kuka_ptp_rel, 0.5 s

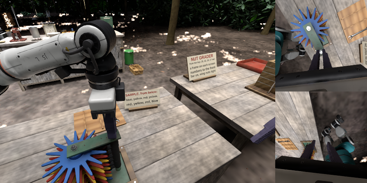R joints 115 52 -103 93 -45 91 100, 415 -191 263, -25 43 -87, -86 -51 0, 50. L joints 96 49 -73 121 -75 106 -168, 360 190 225, 0 0 -100, 89 45 0, 12. Torso joints 324. Base. Camera 153 31 533, 78 30 -55, 35 -94 0

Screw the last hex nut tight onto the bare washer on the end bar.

L: PTP_REL {A1 0.01, A2 -0.01, A3 0.00, A4 0.01, A5 0.00, A6 0.00, A7 -0.11}
L: GRIP(27.0)
